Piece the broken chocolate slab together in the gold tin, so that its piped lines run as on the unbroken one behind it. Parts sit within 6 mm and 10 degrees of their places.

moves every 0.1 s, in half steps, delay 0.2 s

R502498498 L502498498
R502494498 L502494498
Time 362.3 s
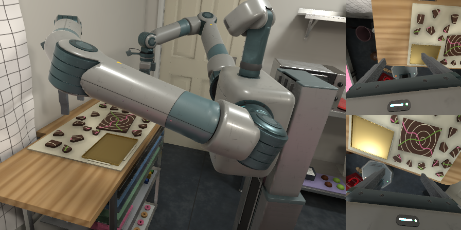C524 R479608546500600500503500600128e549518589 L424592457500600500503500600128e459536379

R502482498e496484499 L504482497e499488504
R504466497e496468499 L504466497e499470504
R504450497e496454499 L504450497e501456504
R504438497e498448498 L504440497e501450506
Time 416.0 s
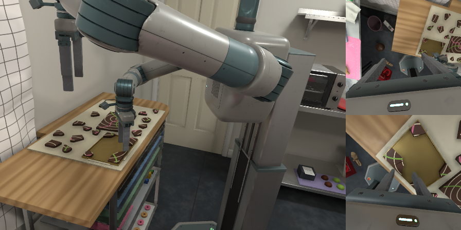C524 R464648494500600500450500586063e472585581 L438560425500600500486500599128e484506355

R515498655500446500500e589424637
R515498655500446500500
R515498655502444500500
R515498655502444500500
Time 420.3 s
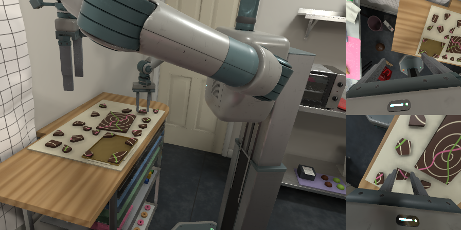C524 R472650598500600500403500476049e535538635 L438560425500600500486500599128e484506355

R483488359502448500500
R482496337500440500500e394572466
R481498331500438500500e381576454
R481498331500436500500e371576439
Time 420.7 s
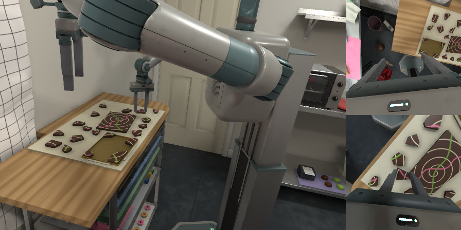C524 R470647578500600500413500451049e523548631 L438560425500600500485500599128e484506355

R483500331500436500500e367578425
R481504333498438500500e367574411
R482508339498442500500
R484510355498448500500
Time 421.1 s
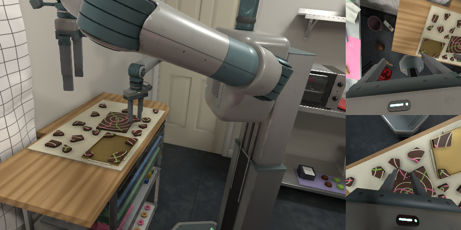C524 R466647547500600501439501421049e500561619 L438560425500600500486500599128e484506355

R487508375498454500500
R491506402498464502500
R495504430500474502500
R498502458500484500500
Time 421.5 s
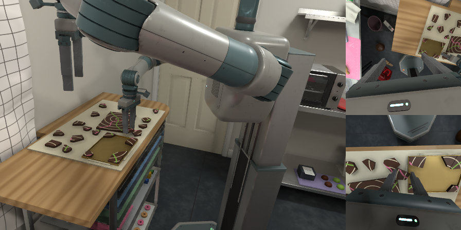C524 R462649520500600500470500405049e482571602 L438560425500600500486500599128e484506355

R499500478500492500500
hold
R502498498
hold
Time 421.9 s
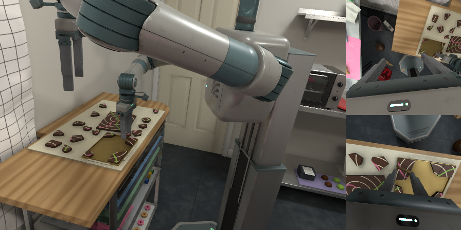C524 R462650514500600500477500403049e478573597 L438560425500600500486500599128e484506355

hold
R502502498
R500508498500498500500
R500510498
R502512500
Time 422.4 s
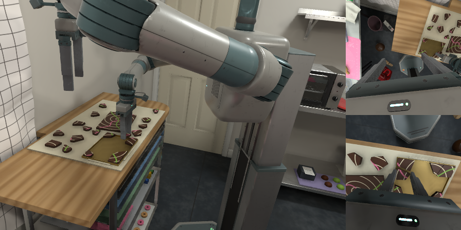C524 R462650514500600500477500403049e478573597 L438560425500600500486500599128e484506355

R502510500
R502510500
R504508499
R508506501
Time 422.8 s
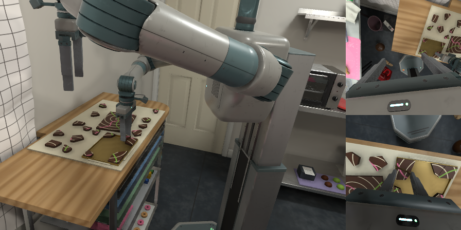C524 R462653514500600500477500403049e478574596 L438560425500600500486500599128e484506355

R510502503
hold
hold
R502500500
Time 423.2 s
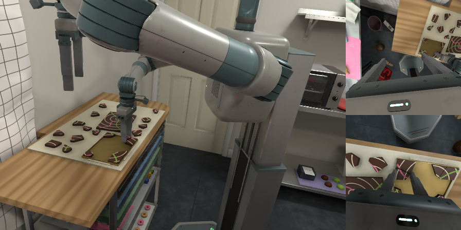C524 R463654514500600500477500403049e479575597 L438560425500600500486500599128e484506355

hold
hold
hold
R502498500500500500519
hold
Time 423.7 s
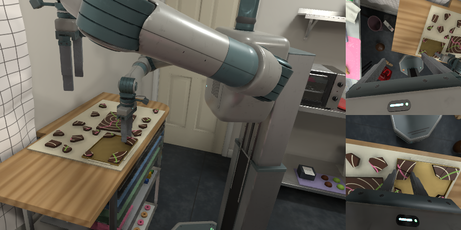C524 R463654515500600500477500403049e479575597 L438560425500600500486500599128e484506355

hold
hold
R502496498
R502490498
R500482498500502500500
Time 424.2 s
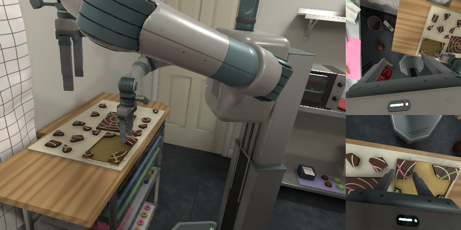C524 R463654515500600500477500403068e479575597 L438560425500600500486500599128e484506355

R486472498500512500500
R463470497500526500500
R424476492502548502500
R391486489502568500500
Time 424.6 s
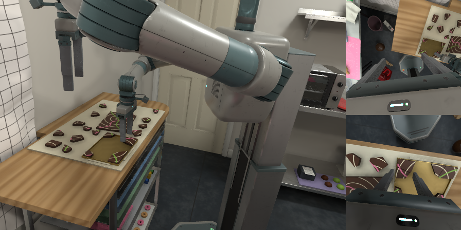C524 R461651514500600500473500404068e478573597 L438560425500600500486500599128e484506355

R369492486500582500500
R359496485500588500500
R359498485500588502500e457504437
R363502486501586504500e457504433
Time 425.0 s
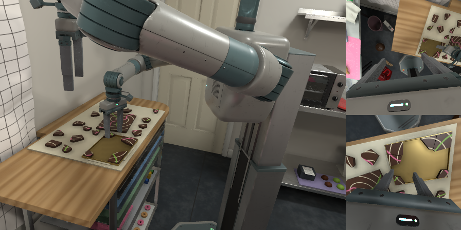C524 R441648512501600500436501423068e472573589 L438560425500600500486500599128e484506355

R375504489501578504500
R394506490500568502500
R418506491500552502500
R441504494501538504500
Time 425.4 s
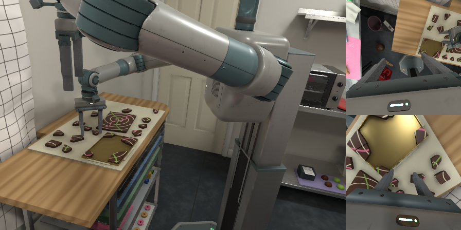C524 R417649510501600500406501466068e465574578 L438560425500600500486500599128e484506355

R465502497501524504500
R482500498
R494500499500504502500
hold
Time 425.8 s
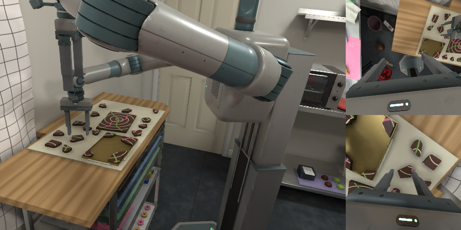C524 R406650509500600500401500488068e463575573 L438560425500600500486500599128e484506355

hold
hold
R502506500
R502514500
R502520500
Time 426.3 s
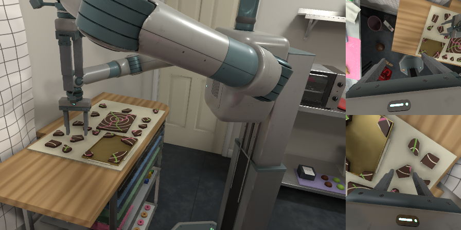C524 R406651509500600500401500489068e463575572 L438560425500600500486500599128e484506355

R502520500
R502516500
R504510499
hold
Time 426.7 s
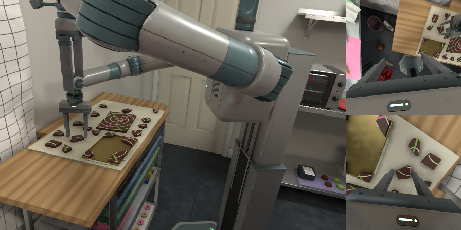C524 R406654509500600500401500489068e463577572 L438560425500600500486500599128e484506355

hold
R502498500
hold
hold
R502498500500500500484
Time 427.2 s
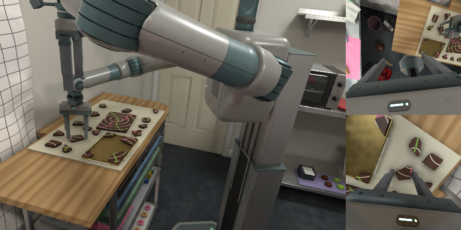C524 R406655509500600500401500489068e463577572 L438560425500600500486500599128e484506355

hold
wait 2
R502494500
R502486500500500500496
R504474499
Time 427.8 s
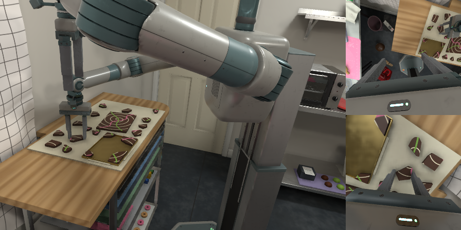C524 R406656509500600500401500489056e463577572 L438560425500600500486500599128e484506355

R504464499
R520460495500506500500
R541462490500516500500
R575472486500530500500
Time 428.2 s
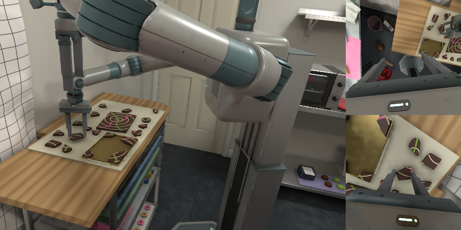C524 R407650509500600500401500490056e463575573 L438560425500600500486500599128e484506355

R606484481500544500500e522512531
R630492478500552498500
R642498475500556498500
R644500474500556498500
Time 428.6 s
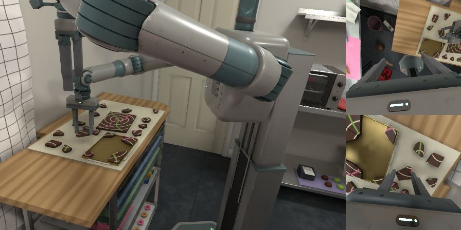C524 R420647506499600500400499510056e467577579 L438560425500600500486500599128e484506355

R642506475500556498500
R632508476499554496500
R616510478499548496500
R594510481500538498500
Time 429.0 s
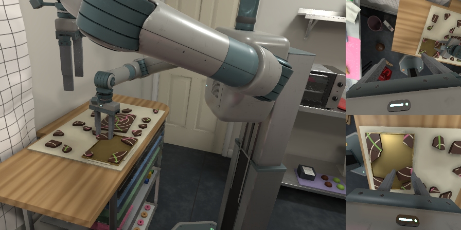C524 R445647502499600500410499543056e473584583 L438560425500600500486500599128e484506355

R573508486500528498500
R549506491500520498500
R529502494
R514500498502506500500
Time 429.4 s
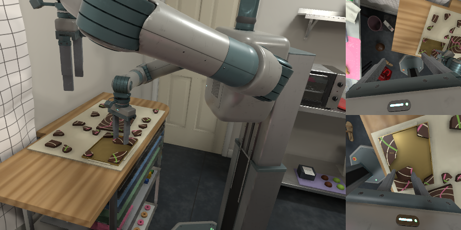C524 R461649499500600500422500563056e476590582 L438560425500600500486500599128e484506355

R506500499
hold
hold
hold
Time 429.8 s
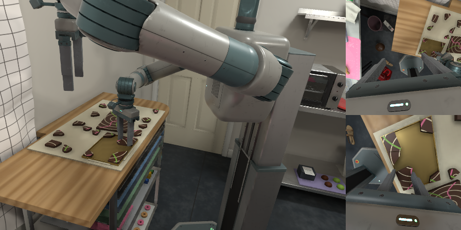C524 R464650499500600501425500566056e476591582 L438560425500600500486500599128e484506355

R502502500
R502506498
R502510498
R502512500
R502512500
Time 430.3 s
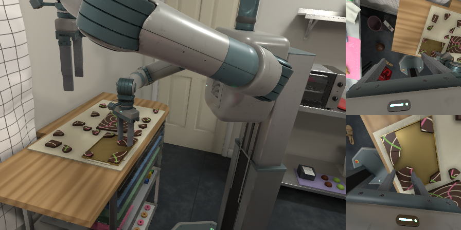C524 R464651498500600501425500566056e477591581 L438560425500600500486500599128e484506355

R502510502
R502510502
R504510501
R504508501
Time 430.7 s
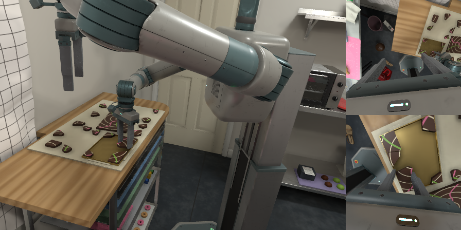C524 R464653499500600501425500566056e477592582 L438560425500600500486500599128e484506355

R504504501
hold
hold
hold
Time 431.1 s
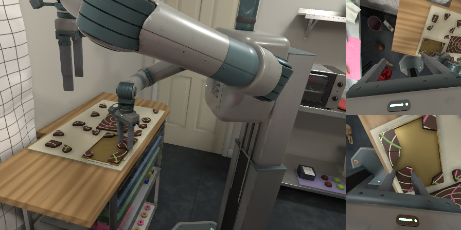C524 R464655499500600501425500566056e478593582 L438560425500600500486500599128e484506355

R502500500498500500510
R502500500498500500508
R502498500
hold
R502492500
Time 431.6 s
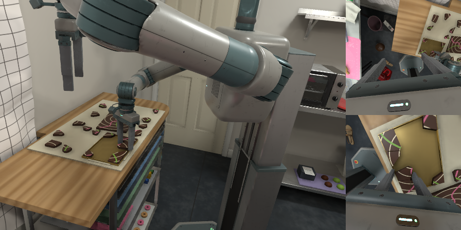C524 R464655499500600500425500566064e478593583 L438560425500600500486500599128e484506355

R502482500
R505470509502496500500
R508462529500488500500
R515464565500474500500e517452564
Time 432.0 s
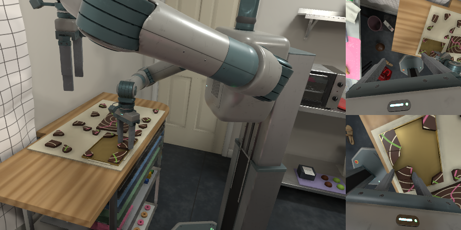C524 R464652499500600500424500566064e478592583 L438560425500600500486500599128e484506355

R525476608500458500500
R533488641500446500500
R536494659500440500500
R539496664500438500500
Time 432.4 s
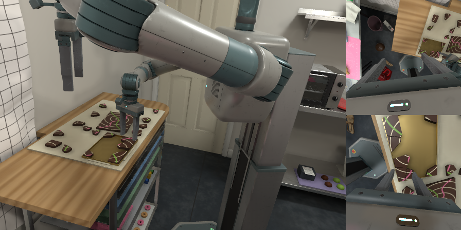C524 R468648516500600500412500547064e485581599 L438560425500600500486500599128e484506355

R539500666502436500500
R537502665502436500500
R536506661502436500500
R532506649500442500500
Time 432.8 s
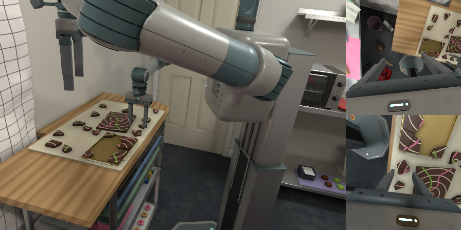C524 R474648547500600500400500509064e508563622 L438559425500600500486500599128e484506355

R530508633500448500500
R525506608500458500500
R519506580502468500500
R513502553502478500500
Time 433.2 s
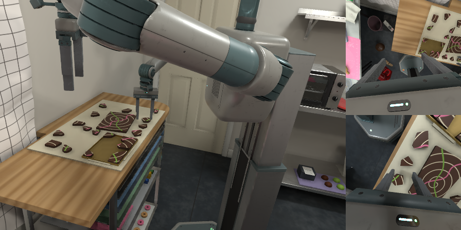C524 R479650572500600500403500476064e527547632 L438559425500600500486500599128e484506355

R508502529
R506500513500494500500
hold
hold
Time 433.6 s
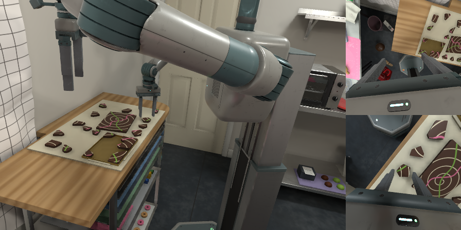C524 R481650579500600500406500466064e532542634 L438560425500600500486500599128e484506355

hold
R502506498
R502514498
R502520498
R502520498
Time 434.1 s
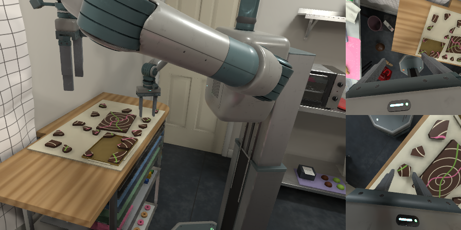C524 R481651579500600500406500466064e531543634 L438560425500600500486500599128e484506355

R502516498
R502510498
hold
hold
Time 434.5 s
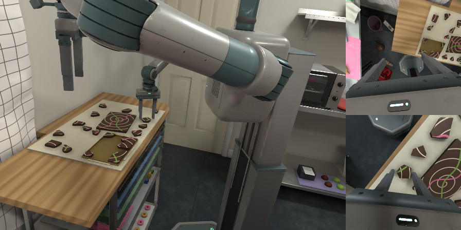C524 R481655579501600500406500466064e530545633 L438560425500600500486500599128e484506355

hold
R502498500500500502484
hold
hold
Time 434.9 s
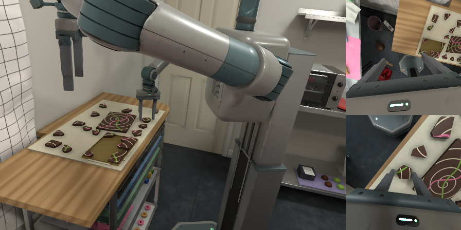C524 R481655579500600500406500466051e530545633 L438560425500600500486500599128e484506355

hold
R502496498500500500495
R502490498
R502480498
R502468498
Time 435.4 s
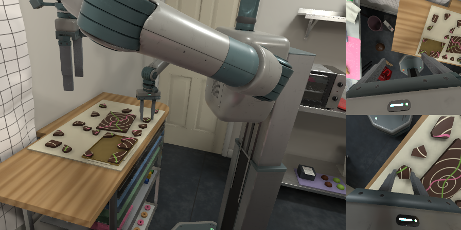C524 R481655579500600500406500466051e530544633 L438560425500600500486500599128e484506355

R499460492500506500500
R490460473500524500500
R479466448500546500500
R465478424500572500500
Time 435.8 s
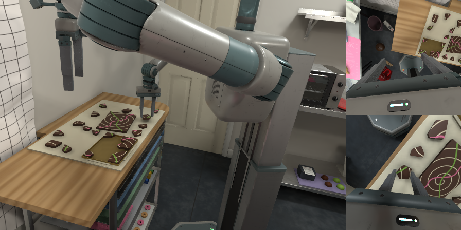C524 R480649577500600500404500471051e531543634 L438559425500600500486500599128e484506355

R457490405500592500500
R451496394500602500500e404580459
R451498390500606500500e398584447
R450498388500608500500
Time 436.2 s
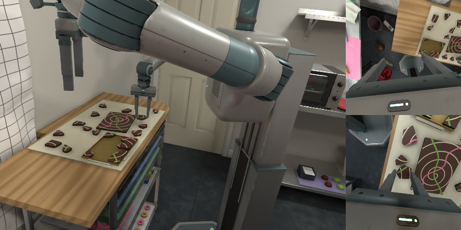C524 R473647562500600500402500522051e519554629 L438560425500600500486500599128e484506355

R450500386500610500500
R448500384500614500500
R448504382500616500500
R448508384500614502500
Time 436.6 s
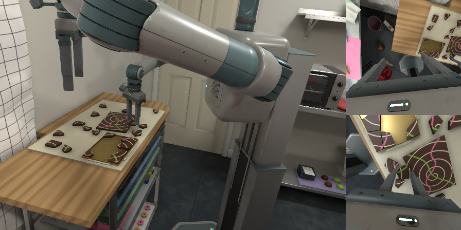C524 R462647539500600500446500584051e500569617 L438560425500600500486500599128e484506355

R453510395500602502500
R462508410498588502500
R470506431498568502500
R479504452498548502500
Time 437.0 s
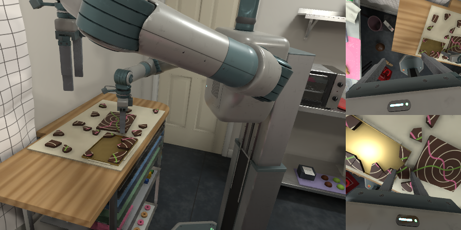C524 R454649522500600500499500600051e487582600 L438560425500600500486500599128e484506355

R488502471500528500500
R496500484500514500500
R499498494500506500500
R502498498
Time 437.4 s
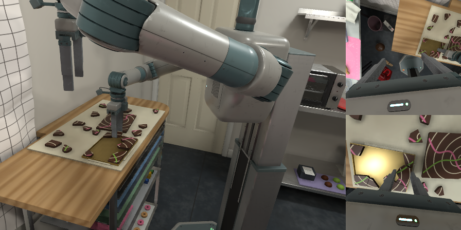C524 R451650516500600500522500598051e483587594 L438560425500600500486500599128e484506355

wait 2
R502502500
R502506498500502500500
R504510497
R504510497
